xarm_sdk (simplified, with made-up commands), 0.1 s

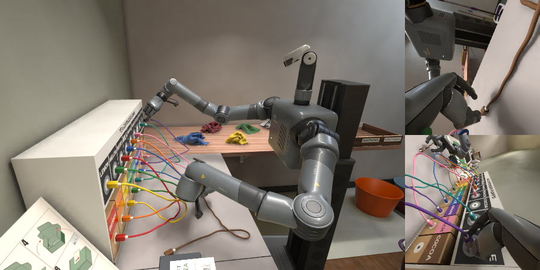R 774 -249 259, 61 10 -79, 7 98 17, 3, tips 17 33 123, 25 60 125, 6 45 63, -14 43 56. L 456 150 50, 20 -68 -71, 87 46 -19, 13, tips 16 -26 123, 25 -67 125, 6 -44 74, -13 -40 66. Base. Camera 480 912 567, -1 -94 -33, -100 1 1
right.set_servo_cartesian([774.3, -249.0, 258.8, 167.6, 36.1, 168.5])
right.set_gripper_position(24)
right.move_thumb(17.0, 33.2, 123.5)
right.move_index(24.6, 59.6, 125.0)
right.move_middle(5.6, 45.2, 63.1)
right.move_ring(-13.5, 42.5, 56.2)
left.set_servo_cartesian([456.2, 150.0, 49.5, -164.7, 42.9, 128.4])
left.set_gripper_position(115)
left.move_thumb(16.4, -25.8, 123.2)
left.move_index(25.3, -66.7, 125.2)
left.move_middle(5.6, -43.9, 74.5)
left.move_ring(-13.1, -39.9, 66.4)
base.move(0.0, 0.0, 0.0)

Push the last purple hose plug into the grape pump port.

right.set_servo_cartesian([778.4, -248.3, 257.2, 167.6, 36.2, 168.3])
right.set_gripper_position(0)
right.move_thumb(19.0, 46.2, 119.5)
right.move_index(23.6, 46.6, 120.0)
right.move_ring(-13.4, 42.1, 56.5)
left.set_servo_cartesian([457.3, 150.0, 48.9, -164.6, 42.9, 128.5])
left.set_gripper_position(112)
left.move_thumb(16.5, -25.9, 123.2)
left.move_index(25.1, -66.7, 125.2)
left.move_middle(5.6, -43.9, 74.6)
left.move_ring(-13.3, -40.0, 65.7)
